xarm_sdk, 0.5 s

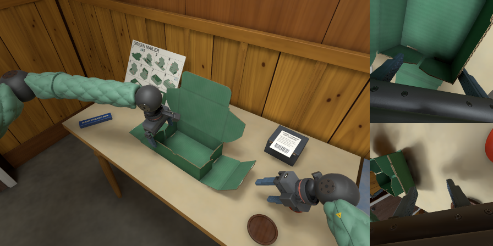R 785 -336 62, 3 68 -74, -4 -74 -68, 60. L 777 96 74, 20 1 -98, -98 -7 -20, 107. Base. Camera 361 -347 697, 57 45 -69, 60 -80 -2
right.set_servo_cartesian([784.6, -336.0, 62.5, -137.5, 0.1, -2.8])
right.set_gripper_position(464)
left.set_servo_cartesian([777.0, 95.9, 73.9, -168.5, 0.0, -85.9])
left.set_gripper_position(830)
base.move(0.0, 0.0, 0.0)

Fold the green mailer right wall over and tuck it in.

right.set_servo_cartesian([794.5, -238.2, 44.9, -131.1, 0.2, -2.2])
right.set_gripper_position(487)
left.set_servo_cartesian([776.8, 94.1, 61.8, -171.0, -0.3, -86.2])
left.set_gripper_position(819)
